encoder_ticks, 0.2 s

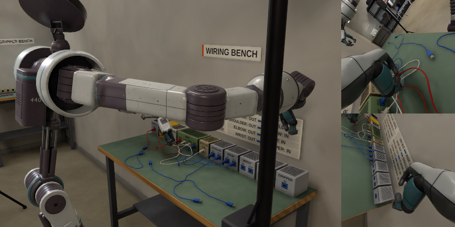R joints 88 67 -76 70 -72 61 122, 762 -584 304, 15 -13 -98, 63 77 0, 14, tips 24 34 133, 26 83 136, 9 55 93. L joints 65 45 -74 94 -78 54 99, 637 83 80, 24 -17 -96, 32 94 -8, 0, tips 24 -44 133, 27 -71 135, 9 -56 79. Torso joints 558. Base. Camera -370 -1276 739, 58 77 -27, 80 -60 -2
3047,2811,1188,2842,1229,2739,3431,14,24,34,133,26,83,136,9,55,93,2793,2555,1208,3117,1163,2659,3178,0,24,-44,133,27,-71,135,9,-56,79,558,0,0,2048

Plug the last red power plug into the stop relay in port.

3047,2812,1188,2843,1228,2739,3432,14,24,33,133,25,82,135,9,55,93,2764,2629,1224,3163,1129,2557,3286,0,26,-56,127,29,-60,129,9,-56,79,558,0,0,2048
